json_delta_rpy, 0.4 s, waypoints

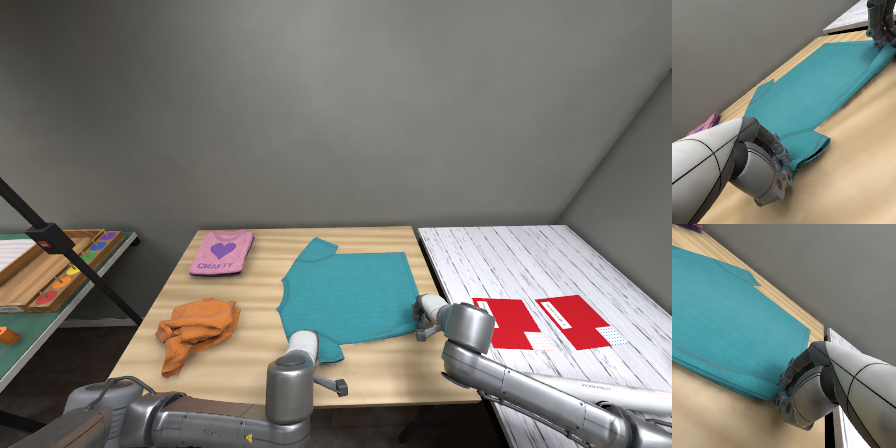R 472 -252 14, 0 0 -100, 100 1 0, 0, tips 19 49 128, 24 64 132, 6 68 132, -11 71 131. L 382 52 15, 0 0 -100, -100 0 0, 0, tips 19 -50 127, 24 -65 133, 6 -65 132, -11 -69 131. Base. Camera 139 -3 675, 76 -2 -65, -3 -100 0

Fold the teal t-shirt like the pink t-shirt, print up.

{"right": {"position": {"x": 3.4, "y": 0.2, "z": -0.2}, "rotation": {"roll": 0.0, "pitch": 0.1, "yaw": 0.0}, "thumb": {"thumb_x": 1.0, "thumb_y": 17.8, "thumb_z": -7.3}, "index": {"index_x": -1.4, "index_y": -14.6, "index_z": -4.3}, "middle": {"middle_x": 0.1, "middle_y": -8.9, "middle_z": -0.7}, "ring": {"ring_x": 0.0, "ring_y": -7.2, "ring_z": 0.0}}, "left": {"position": {"x": 3.8, "y": 0.2, "z": 0.1}, "thumb": {"thumb_x": 1.0, "thumb_y": -17.2, "thumb_z": -7.4}, "index": {"index_x": -2.2, "index_y": 16.0, "index_z": -4.3}, "middle": {"middle_x": 0.0, "middle_y": 6.5, "middle_z": -0.3}, "ring": {"ring_x": 0.0, "ring_y": 6.6, "ring_z": 0.0}}, "base": {"forward": -0.2, "left": 0.2, "turn_left": 0.0}}
